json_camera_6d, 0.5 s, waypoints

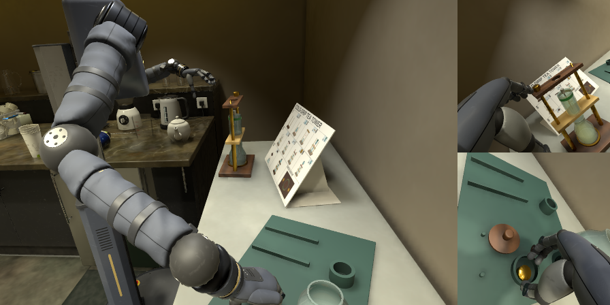R 51 309 522, 7 93 37, 90 -22 38, 35, tips 15 22 124, 24 72 125, 6 72 125, -10 40 66, -22 39 59. L -125 -297 1278, 45 89 -7, -71 40 58, 96, tips 15 12 123, 21 -106 124, 4 -106 125, -13 -107 122, -28 -104 102. Camera 1383, -7 -93 -37
{"right": {"position": [0.051, 0.309, 0.522], "rotation": [-0.432, -0.305, 0.849, 0.899, -0.217, 0.380], "gripper": 0.035, "thumb": [0.015, 0.022, 0.124], "index": [0.024, 0.072, 0.125], "middle": [0.006, 0.072, 0.125], "ring": [-0.010, 0.040, 0.066], "little": [-0.022, 0.039, 0.059]}, "left": {"position": [-0.125, -0.297, 1.278], "rotation": [-0.550, 0.208, -0.809, -0.706, 0.403, 0.583], "gripper": 0.096, "thumb": [0.015, 0.012, 0.123], "index": [0.021, -0.106, 0.124], "middle": [0.004, -0.106, 0.125], "ring": [-0.013, -0.107, 0.122], "little": [-0.028, -0.104, 0.102]}}

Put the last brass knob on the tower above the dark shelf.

{"right": {"position": [0.052, 0.327, 0.530], "rotation": [-0.432, -0.307, 0.848, 0.899, -0.223, 0.377], "gripper": 0.032, "thumb": [0.015, 0.025, 0.125], "index": [0.024, 0.069, 0.125], "middle": [0.006, 0.069, 0.125], "ring": [-0.010, 0.040, 0.066], "little": [-0.021, 0.039, 0.059]}, "left": {"position": [-0.126, -0.297, 1.278], "rotation": [-0.550, 0.207, -0.809, -0.706, 0.403, 0.583], "gripper": 0.096, "thumb": [0.015, 0.012, 0.123], "index": [0.021, -0.106, 0.124], "middle": [0.004, -0.106, 0.125], "ring": [-0.013, -0.107, 0.122], "little": [-0.028, -0.104, 0.102]}}
